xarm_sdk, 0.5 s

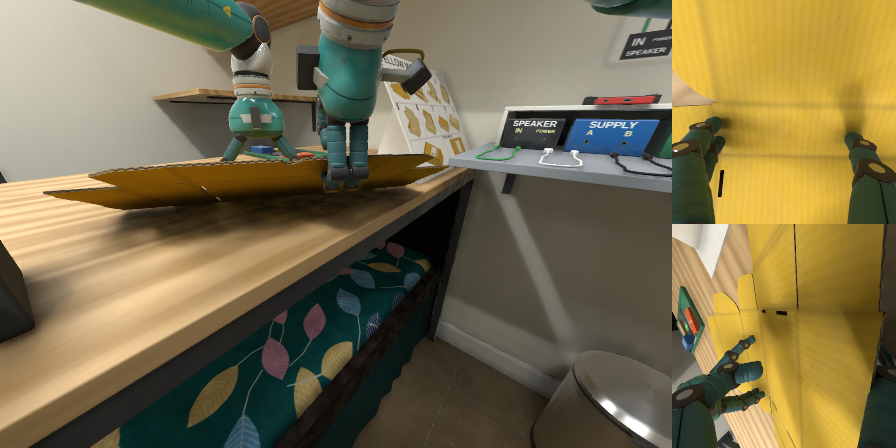R 511 -43 920, 58 8 -81, -81 -11 -58, 43, tips 0 -29 130, 12 31 131, -12 32 131. L 640 70 856, -4 0 -100, 13 -99 0, 126, tips 0 76 145, 12 -74 146, -12 -74 146. Base. Head -7 25. Camera 190 -12 977, 90 -11 -42, -12 -99 0
right.set_servo_cartesian([511.4, -43.1, 920.2, -144.5, 0.2, -82.2])
right.set_gripper_position(293)
right.move_thumb(0.0, -29.1, 129.6)
right.move_index(11.5, 31.3, 131.2)
right.move_middle(-11.5, 31.6, 131.1)
left.set_servo_cartesian([640.3, 69.6, 856.2, -179.7, 2.2, 7.5])
left.set_gripper_position(850)
left.move_thumb(0.0, 76.4, 144.9)
left.move_index(11.5, -74.1, 145.8)
left.move_middle(-11.5, -73.8, 146.2)
base.move(0.0, 0.0, 0.0)
head.move(-7.0, 24.9)

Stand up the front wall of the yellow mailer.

right.set_servo_cartesian([593.2, -33.3, 983.4, -144.4, 0.2, -82.7])
right.set_gripper_position(251)
right.move_thumb(0.0, -29.5, 129.1)
right.move_index(11.5, 26.0, 130.2)
right.move_middle(-11.5, 25.5, 130.2)
left.set_servo_cartesian([637.6, 69.0, 848.5, -179.5, 2.9, 7.3])
left.set_gripper_position(798)
left.move_thumb(0.0, 72.8, 146.3)
left.move_index(11.5, -68.3, 149.0)
left.move_middle(-11.5, -72.5, 147.0)
base.move(0.0, 0.1, 0.0)
head.move(-7.1, 24.9)
